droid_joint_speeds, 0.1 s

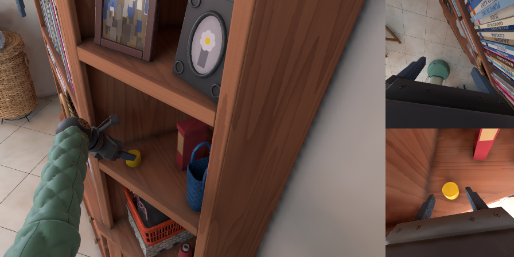R joints 57 108 -62 133 52 -61 72, 553 -649 75, 60 -34 -73, -50 -87 0, 74. L joints 118 14 -97 74 -64 98 -120, 828 -81 341, 0 0 -100, 0 -100 0, 110. Torso joints 609. Camera -59 -995 754, 75 16 -64, 27 -96 7

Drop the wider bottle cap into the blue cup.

[-0.08, -0.10, -0.11, -0.09, -0.18, 0.09, 0.09, 0.33, 0.00, -0.01, 0.00, -0.01, 0.00, 0.00, 0.00, 0.00, -0.001]
